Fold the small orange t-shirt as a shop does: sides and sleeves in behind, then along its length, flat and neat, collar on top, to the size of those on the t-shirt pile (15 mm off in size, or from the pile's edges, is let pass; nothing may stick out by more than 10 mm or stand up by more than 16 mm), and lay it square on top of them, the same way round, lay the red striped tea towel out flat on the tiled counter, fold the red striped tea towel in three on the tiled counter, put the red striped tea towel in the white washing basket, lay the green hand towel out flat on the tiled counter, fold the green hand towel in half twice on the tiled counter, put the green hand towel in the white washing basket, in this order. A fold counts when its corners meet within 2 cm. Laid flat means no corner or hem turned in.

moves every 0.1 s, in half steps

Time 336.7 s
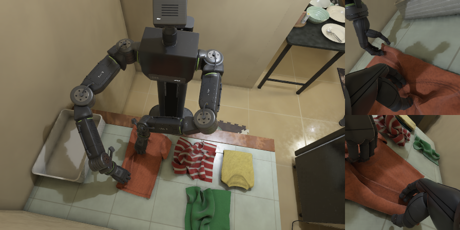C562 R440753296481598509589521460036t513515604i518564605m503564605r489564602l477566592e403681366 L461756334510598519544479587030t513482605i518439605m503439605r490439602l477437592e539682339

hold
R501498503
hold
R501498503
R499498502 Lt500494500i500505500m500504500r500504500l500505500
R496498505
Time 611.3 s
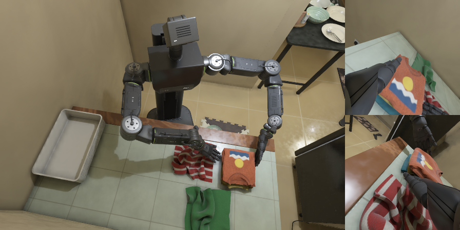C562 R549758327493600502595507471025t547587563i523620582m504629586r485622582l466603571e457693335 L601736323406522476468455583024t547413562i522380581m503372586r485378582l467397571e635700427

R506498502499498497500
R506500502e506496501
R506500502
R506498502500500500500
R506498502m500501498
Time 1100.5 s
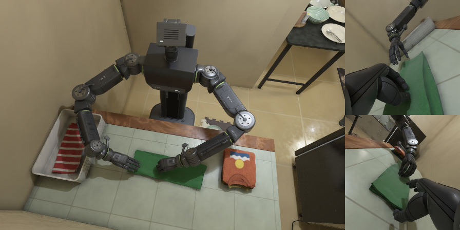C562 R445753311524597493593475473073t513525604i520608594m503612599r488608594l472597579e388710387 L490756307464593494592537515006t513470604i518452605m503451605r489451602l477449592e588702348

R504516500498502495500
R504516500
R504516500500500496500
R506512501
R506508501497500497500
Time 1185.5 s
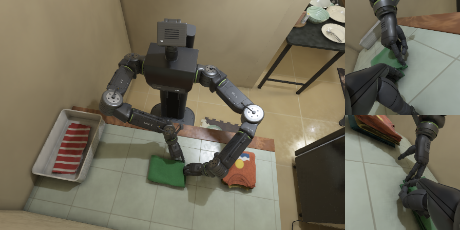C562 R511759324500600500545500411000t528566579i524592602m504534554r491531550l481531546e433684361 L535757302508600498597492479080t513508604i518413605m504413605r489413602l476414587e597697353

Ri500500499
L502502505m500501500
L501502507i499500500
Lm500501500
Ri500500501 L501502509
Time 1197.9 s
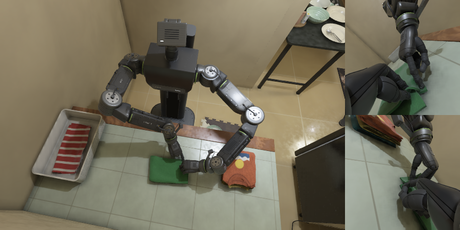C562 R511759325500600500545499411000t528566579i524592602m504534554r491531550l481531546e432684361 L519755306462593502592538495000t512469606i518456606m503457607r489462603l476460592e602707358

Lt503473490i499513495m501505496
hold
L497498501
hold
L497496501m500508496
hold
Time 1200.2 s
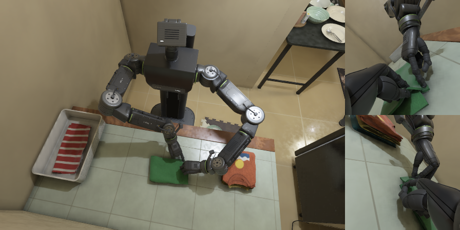C562 R511759325500600500545500411000t528566579i524592602m504534554r491531550l481531546e432684361 L520753305462593502592538495000t513466606i520456606m502456606r489462603l476460592e602707358

L508498497
L508500497
L510500498
L509500499t501476491
L509500499
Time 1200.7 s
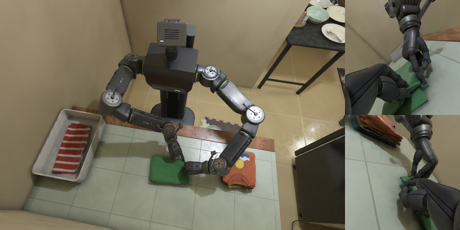C562 R511759325500600500545500411000t528566579i524592602m504534554r491531550l481531546e432684361 L522753304462593502592538495000t514466606i520456606m502456606r489462603l476460592e602707358

L507502499
L507502499m502508497e499516502
L504502500t501476491i496515494m502509497
L504500500t501475490
Lm501509496
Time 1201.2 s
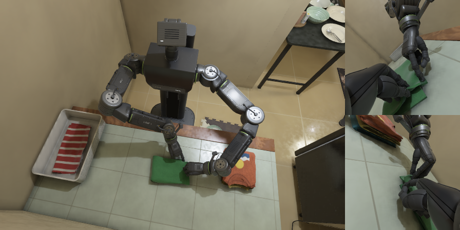C562 R511759325500600500545500411000t528566579i524592602m504534554r491531550l481531546e432684361 L523754304462593502592538495000t514466606i520455606m503456607r489462603l476460592e603709359

hold
Ri500498501
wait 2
Lt497503500i499496501m501496500r500496500l499497500
hold
Lt497504500i499496501m501496500
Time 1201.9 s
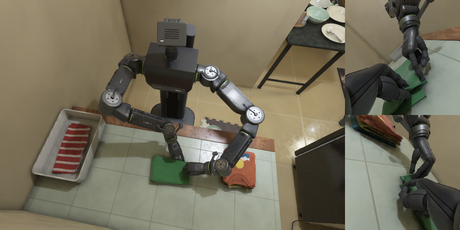C562 R511759325500600500545500411000t528566579i524592602m504534554r491531550l481531546e432684361 L524754303462593502592538495003t512468606i519452607m503452607r489459602l476458592e603709359

Ri500499501 Lt497507501i499496501m500496500r500496500l500497500
Lt498509501i499496501m500496500l500497500
Lt499508500i499496500m500498499r501496500l500497500
Li499496501r500496500l500497500
Ri500499500 Lt499507500m500501499l500497500
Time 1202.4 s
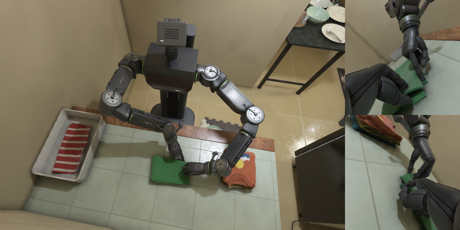C562 R511759325500600499545499411000t528566579i524592603m504534554r491531550l481531546e432684361 L524754303462593502592538495016t509477607i518448608m503449606r490454602l476454592e603709359

Lt498511500m500501499r500496500l500497500
Lt498512499i501497500l500497500
Ri500499500 Lt498510499i501497500l500497500
Lt498510498i501497500r500499500l501497500
Lt498511498i500499500
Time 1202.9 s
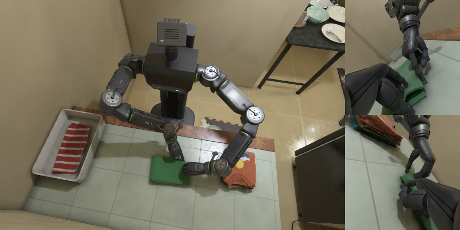C562 R511759325500600500545500411000t528566579i524592602m504534554r491531550l481531546e432684361 L524754303462593502592538495035t506494605i518442608m504450605r490450602l476449592e603709359

Li500501499l501498500
Lt507494500i499488498m500485500r500484500l500485501
L498496504i499488498
L498494504i499491498m500485500l500489500
L499492502m500493500r500493500l501493499
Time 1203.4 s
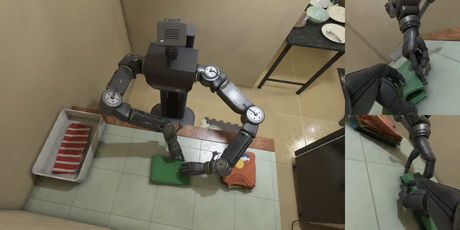C562 R511759325500600500545500411000t528566579i524592602m504534554r491531550l481531546e432684361 L524753303462593502592538495044t512491605i517432606m503435605r490435602l476434593e603709359

Ll501495499
L498496504500502496500r500498500
Ri499499500 L497498507499502491500
L498500510498504488500
L497502512498504488500
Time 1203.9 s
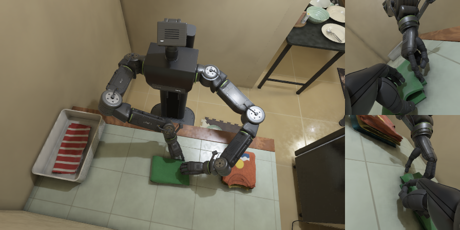C562 R511759325500600500545500411000t528566579i524592601m504534554r491531550l481531546e432684361 L524753304467594502594534493045t513490605i517432605m503432605r490432602l477430592e603708358

L499504513498504488500
L498504510500504489500
L498504506500504489500
Ri500498501 L496504505
L497506503499502493500
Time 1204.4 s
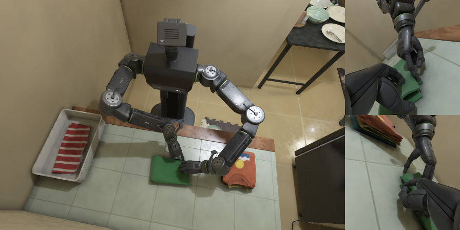C562 R511759325500600500545500411000t528566579i524592602m504534554r491531550l481531546e432684361 L524754305473596503596527491045t513490605i517432605m503432605r490432602l477430592e602706357

L497508503499502493500
L497510503
L497510501500502496500
L499508502500502496500
L499506502
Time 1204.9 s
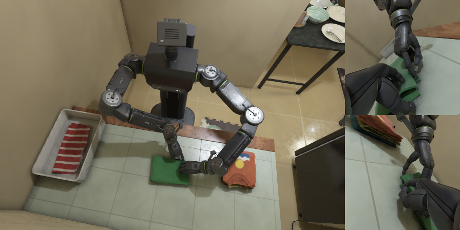C562 R511759325500600500545500411000t528566579i524592602m504534554r491531550l481531546e432684361 L524757305477597503597523489045t513490605i517432605m503432605r490432602l477430592e601706357

Li501500500
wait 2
L497500503499500502500t500497500i500503500m500503500r500503500l500501500
L495500502500500504500t500492500i500505500m500505500r500505500l500507500
L494500504501500507500t500494500i500505500m500505500r500505500l500509500
Ri500498501 L494500504501500507500t500495500i500505500m500505500r500506500l500503500
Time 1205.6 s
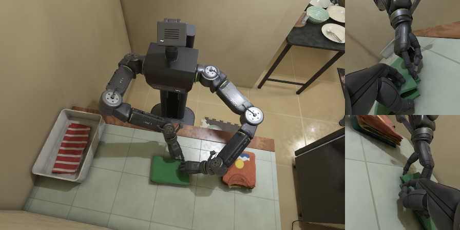C562 R511759325500600500545500411000t528566579i524592602m504534554r491531550l481531546e432684361 L523757305476597503596525489038t513485605i518434605m504435605r490435603l477434592e601707357

L495500502501500509500t500496500i500505500m500505500r500506500l500503500
L495500502501500509500i500505500m500505500
L493500501501500509500t500495499i500503500m500502500r500505500l500505500
L494502504499500506500t500487497i500507499m500504499r500505499l500505500
L495502502500500504500t501482495i500509498m500506498l500505500
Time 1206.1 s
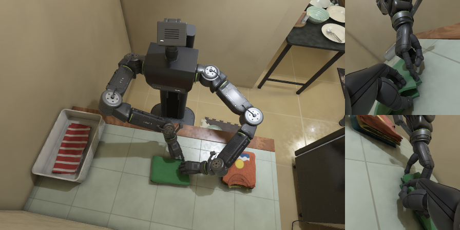C562 R511759325500600500545500411000t528566579i524592602m504534554r491531550l481531546e432684361 L522757306469595503594531490024t513478604i517440605m503440605r490443603l477441592e601709357

L497500503t501487497r500503500
Lt500496499i500504499m500503500r500503500l500503500
Lt500503501i500501500r500503500
Ri499498501 Lt500504501r500503500l500502500
Lt500504501
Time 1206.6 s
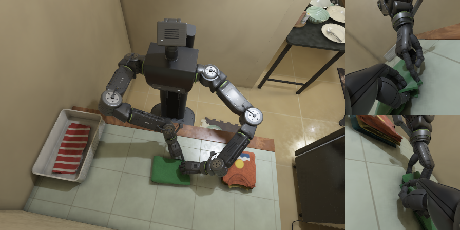C562 R511759325500600500545500411000t528566579i524592602m504534554r491531550l481531546e432684361 L522757306468595504594532490012t513470602i518445604m503444605r490447602l477446592e601709357

Lt500504501i500500501
Lm500500501
Lt500503501i500499500l500501500
Lr500502500
hold
Lt500499500
L497500503t501493499i500503500m500502499
Ri500499500 Lt501486496i500507498m500504498
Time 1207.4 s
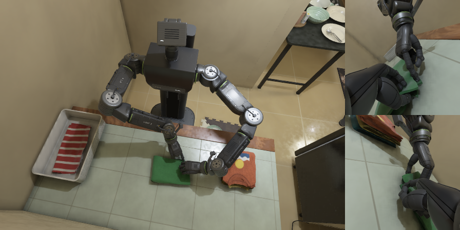C562 R511759325500600500545499411000t528566579i524592602m504534554r491531550l481531546e432684361 L522757306468595503594532490017t513474604i517445605m503445605r490448603l477447592e601709357

L495500502t502482494i500510498m500506498
L494498504r500502499l500501500
L495498502t501490496i500508498m500505499l500502500
L494498504t501491496i499508497m500505499r500502500l500503500
Ri500498501 L495498502t501490496r500502500
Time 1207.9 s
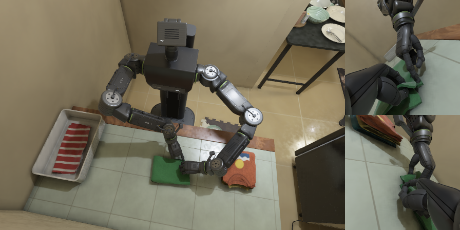C562 R511759325500600500545500411000t528566579i524592602m504534554r491531550l481531546e432684361 L521756306468595504594532490001t514463601i518450604m503450604r490451602l477449592e601709357

Li500508498r500502500
Ll500501500
Lt501490496i500509497m500504499r500502500l500502500
Lt501489495i499510497
hold
Lt501488495m501504499
Lr500501500l500501500
Lr500502500
Ri500498500 Lt501487494i500511496m500505498
L499498502t501489496i500509497m500503499r499500500l500499500
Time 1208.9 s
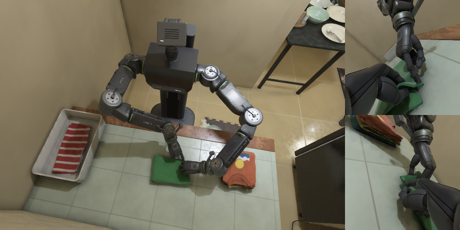C562 R511759325500600500545500411000t528566579i524592602m504534554r491531550l481531546e432684361 L521756306468595504594532490000t514463602i518450605m504451605r490454602l476453592e600709357

L501492503t500503501i500498500m500494501r499490501l498490502
L504488502t499522503i500484501m500481501r500478501l499478501
L504486502t499532502i500478500m500478500r500476500l501476499
Ri500499501 L504486502t499527501i500479499m500481499r501484499
L504490502i500490499m500491499r501491499l502493499
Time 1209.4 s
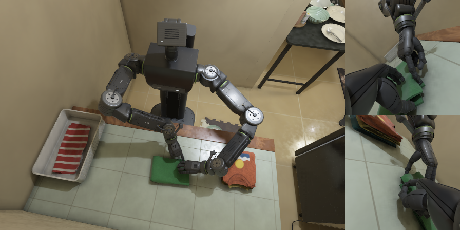C562 R511759325500600500545500411000t528566579i524592602m504534554r491531550l481531546e432684361 L522754306468595504594532490052t513492605i518427605m504428605r489429603l476427592e601708357

L506492501m500497500l501497499
Ri499499501 L506494501l500498499
L506496501
L506496501
Ri500499500
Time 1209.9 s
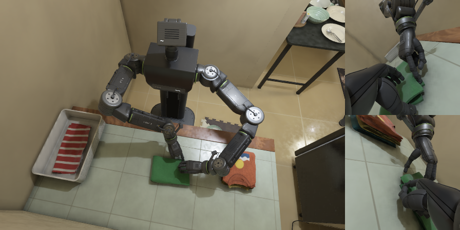C562 R511759325500600500545500411000t528566579i524592602m504534554r491531550l481531546e432684361 L523753305468595504594532490056t512495604i518426605m504426605r490426603l477427592e602708358

L504496500
L504496500500498500500
L505496498500496496500
L502496496499494493500
Ri500499500 L499494491499494491500
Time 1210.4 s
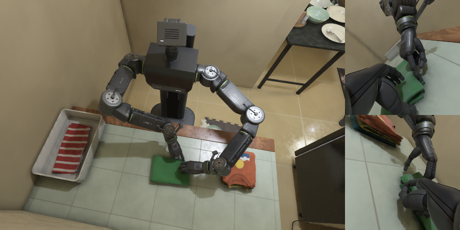C562 R511759325500600500545500411000t528566579i524592602m504534554r491531550l481531546e432684361 L524753305470595503595531491056t512495604i518426605m504426605r490426603l477427592e602708358

L499494487499492491500
L498494484499492493500e489484489
L496494483499492493500
L496494483499492491500
L496494483499492491500
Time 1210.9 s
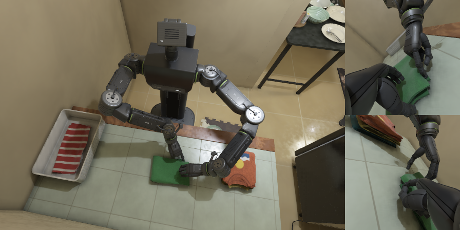C562 R511759325500600500545500411000t528566579i524592602m504534554r491531550l481531546e432684361 L524752301476597501597524497056t512495604i518426605m504426605r490426603l477427592e600705356

L496496485499494491500
L496498489499494493500
L494500493499494493500
L496502494
L496506494500496496500
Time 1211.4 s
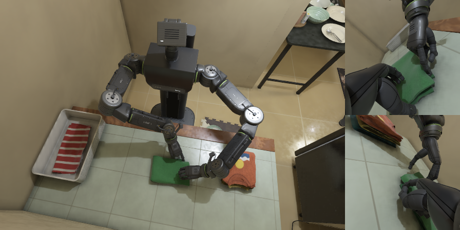C562 R511759325500600500545500411000t528566579i524592602m504534554r491531550l481531546e432684361 L524752298480598500598520501056t512495604i518426605m504426605r490426603l477427592e599703355

L496510494500496496500
L495514496500496496500
L494516498500496496500
Ri499499501 L496516500500496496500
L496516500500496496500
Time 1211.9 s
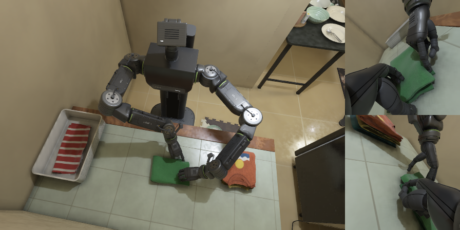C562 R511759325500600500545500411000t528566579i524592602m504534554r491531550l481531546e432684361 L523756297483599500599517504056t512495604i518426605m504426605r490426603l477427592e597704354

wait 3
Li500501500
Ri500499500
hold
L497502501
hold
hold
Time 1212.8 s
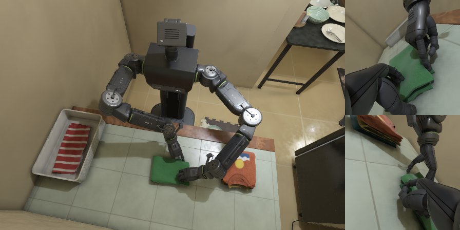C562 R511759325500600500545500411000t528566579i524592602m504534554r491531550l481531546e432684361 L523757297484599499599516505056t512495604i518426605m504427605r490426603l477427592e597704353

L499500502i500500501m499500500
hold
Ri500498501
hold
R498496504 Lm500500501
R498488504
R498484504
R498482504 Li500500499
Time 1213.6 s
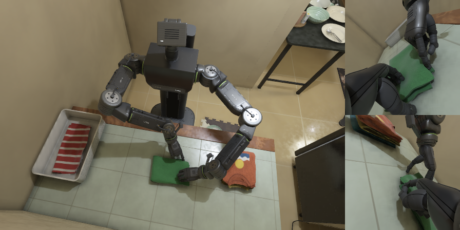C562 R511758326500600500545500411000t528566579i524591603m504534554r491531550l481531546e432683361 L523757297484599499599516505056t512495604i518426606m503426606r490426603l477427592e597704353

R500484504i500501500
R500486504i500501499
R508490508i500501499
R512494512 Li500501500m500500499
R519496512
